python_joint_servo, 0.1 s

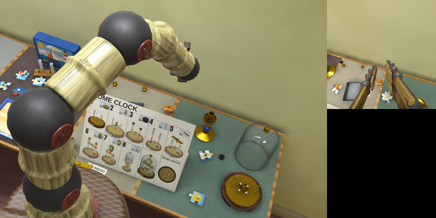R joints 29 6 61 75 88 23 65, 689 -244 288, 68 7 -73, 11 -99 1, 25. Torso joints 388. Base. Camera -265 -241 1245, 61 3 -79, 15 -98 9
arm.servo_j([0.509, 0.104, 1.061, 1.306, 1.534, 0.399, 1.126])
arm.gripper.move(0.025)
torso.move(0.388)
base.move(0.000, 0.000, 0.000)

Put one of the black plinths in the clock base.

arm.servo_j([0.437, 0.257, 0.889, 1.347, 1.328, 0.400, 1.275])
arm.gripper.move(0.038)
